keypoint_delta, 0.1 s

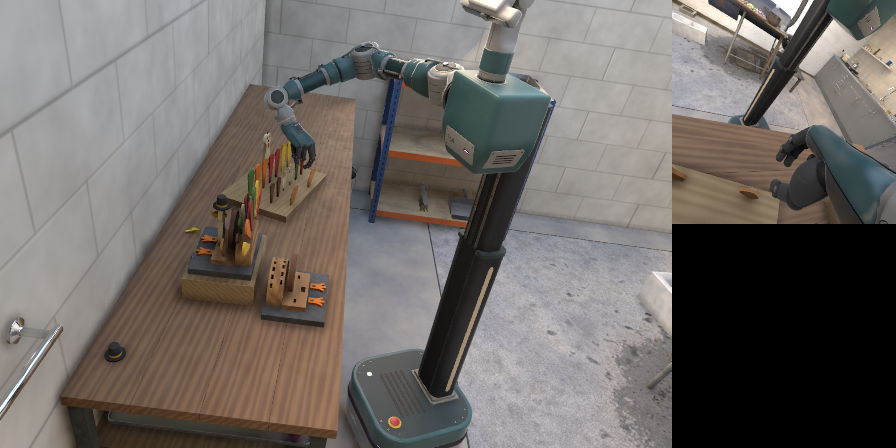R -15 771 1548, 3 100 2, 84 -2 -54, 25, tips 15 27 124, 24 67 126, 6 67 126, -10 40 66, -21 39 60. Base. Camera 960, 7 54 84, 99 -13 0

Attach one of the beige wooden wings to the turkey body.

R504538546474498446489495456t500500500m500500500r500500500l500500500 B500500500
